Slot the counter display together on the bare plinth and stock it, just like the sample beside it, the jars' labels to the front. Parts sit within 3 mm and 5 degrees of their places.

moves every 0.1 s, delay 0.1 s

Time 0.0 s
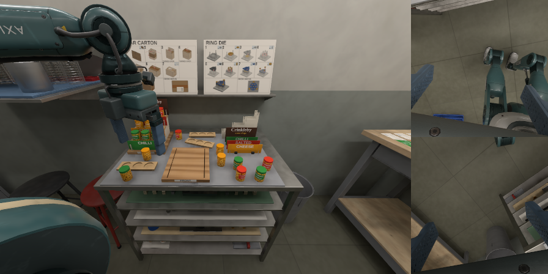C530 R600554255500600501409500542110e603492180 L462549318501600501591499458110e395499283 E525530

hold
B502500504
B509499513
B517499526
B526498540
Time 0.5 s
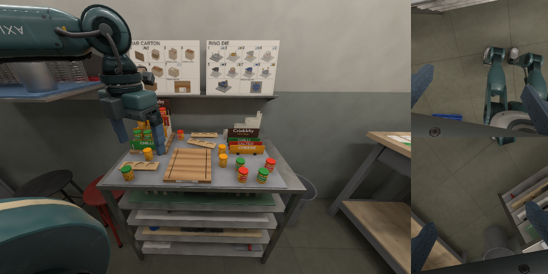C530 R600554255500600501409500542110e603492179 L462548318501600501591500458110e396500284 E525530

B533498551
B538498559
B542499566
B546499571
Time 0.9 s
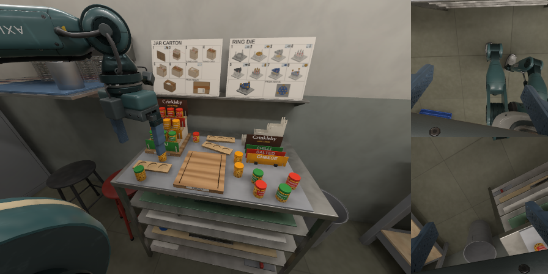C530 R599554255500600501409500542110e601492176 L462549318501600501591500458110e396500284 E525530

B547498573
B546498573
B545499570
B541499564
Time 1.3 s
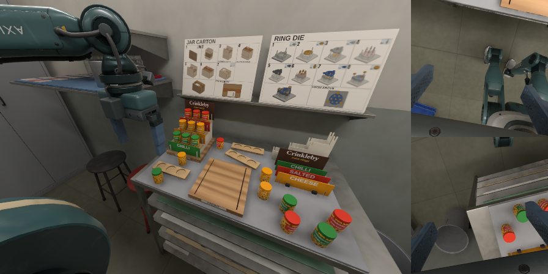C530 R599554255500600500409500542110e601492175 L462549318501600501591500458110e395500284 E525530

B536498557
B530498548
B523499536
B515499523
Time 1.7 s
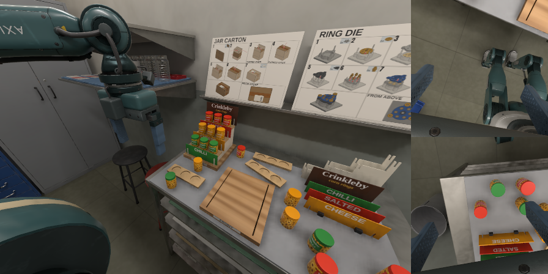C530 R599554255500600500409500542110e602492178 L462549318501600501591499458110e395500283 E525530

B507499510
hold
hold
hold
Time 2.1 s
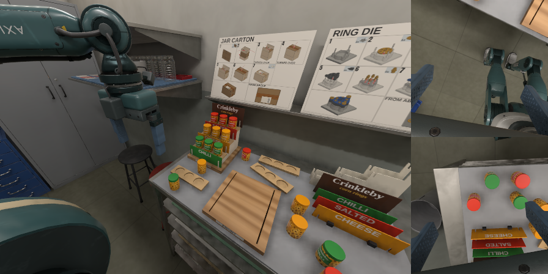C530 R600554255500600500409500542110e603492181 L462549318501600501591500458110e395499283 E525530

hold
hold
hold
E499500
E486503
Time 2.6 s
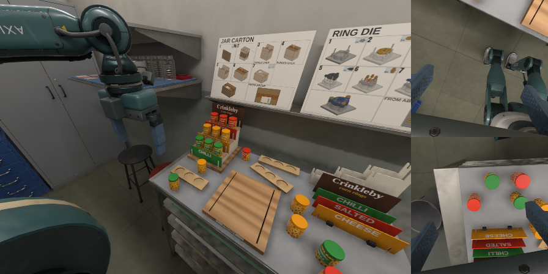C530 R600554255500600501409500542110e603492180 L462549318501600501591500458110e395499283 E525530

E459509
E429515
E410518
E412518
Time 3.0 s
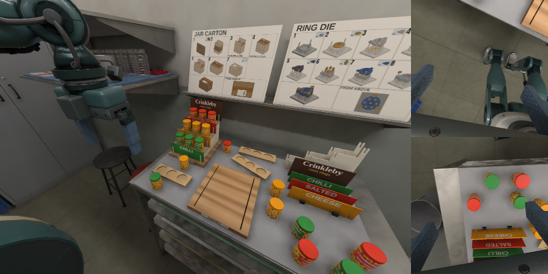C533 R592553274500600501403500523110e610491201 L445548309501600501597500477110e386498262 E514533

E435513
hold
hold
hold
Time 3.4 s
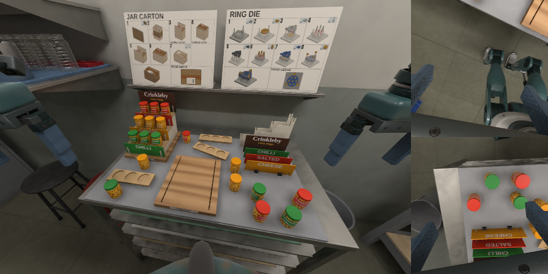C536 R576552297500600501400500496110e613490232 L425546291500600501600500503110e381497230 E498536

hold
hold
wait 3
R503500502501502501500
R507501505503505502500
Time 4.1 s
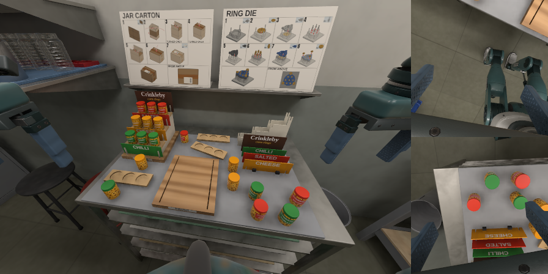C536 R575552298500600501400500496110e613489233 L424546291500600501600500504110e381497229 E498536

R511502508506508504500e512514493
R514503511507511505500e518521492
R517505513508514506500e520526493
R518508516509516508500e521531492
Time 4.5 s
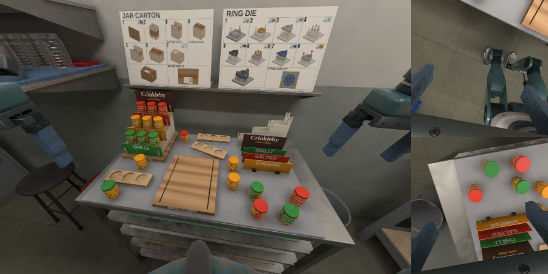C536 R581553302494599510401493509110e618495231 L424546291500600501600499504110e381497229 E498536

R517510519510517510500e522537494
R516513522510518511500e522541498
R512515526509518512500e521545503
R505518529509517513500e518548510
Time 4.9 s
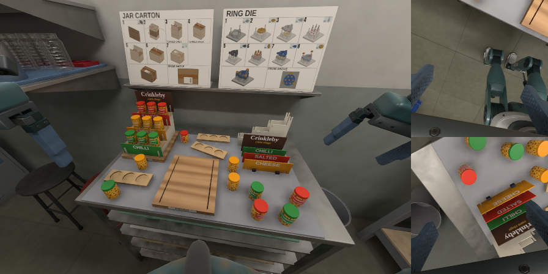C536 R588558311483595527409474533110e628511228 L424546291501600501600499504110e381497229 E498536

R498519532508516514500e515550515
R489518535508514515500e510548522
R481516537507512514500e507546528
R473513537506509513500e501541534
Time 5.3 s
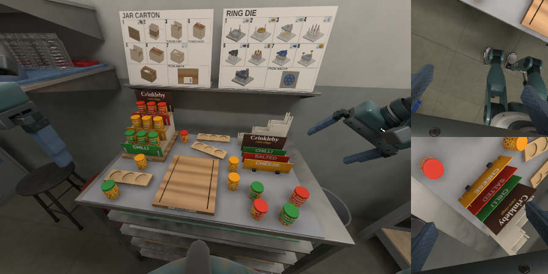C536 R585565326470585544427450547110e634533235 L424546291500600501600499504110e381497229 E498536

R465509537506507512500e497536538
R459505535506506512500e492530539
R454500531506504510500e490522538
R453497526505502508500e488516537
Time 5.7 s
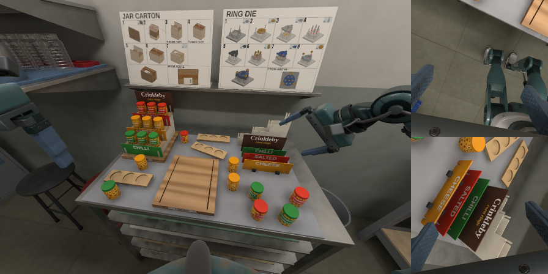C536 R568569342460574554443434549110e633550252 L424547291500600501600500504110e381497229 E498536

R455494522505500507500e486511535
R458493518505499506500e486506531
R463493514504499505500e487503526
R469493509503500504500e488503521
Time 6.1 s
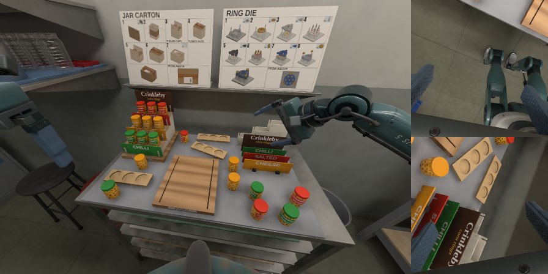C536 R548566351453566559450425544110e627555268 L424546291500600501600500504110e381497229 E498536

R477494506503500503500e491501515
R486497503e495499509
R494499501
R499499500500499500500
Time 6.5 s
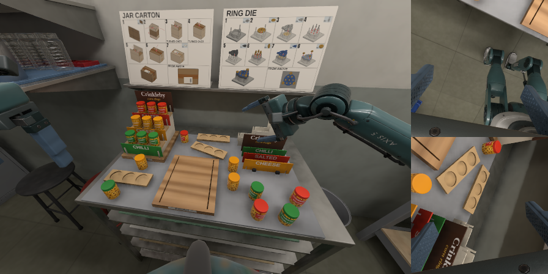C536 R539564353451562561453422541110e623555275 L424546291500600501600500504110e381497229 E498536

hold
hold
R502501501499502500496
R509505505495510501500
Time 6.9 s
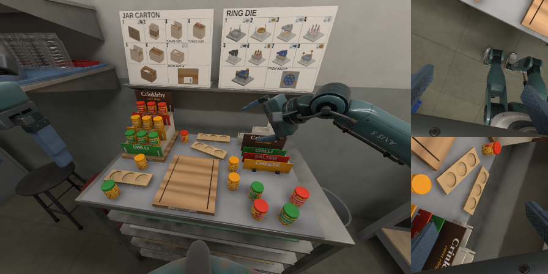C536 R539563353450562561453422541110e622555275 L424546291500600501600500504110e381497229 E498536

R517508510491519502500
R525512514486527504500
R529514516483533507500
R531514516483535510500
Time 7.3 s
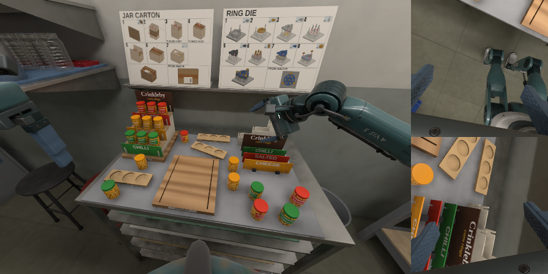C536 R548568358467571563474430566106e621555278 L424546291500600501600500504110e381497229 E498536

R530514515485535512500
R529513515487535514500
R528513516488535516500
R528512516491535518500
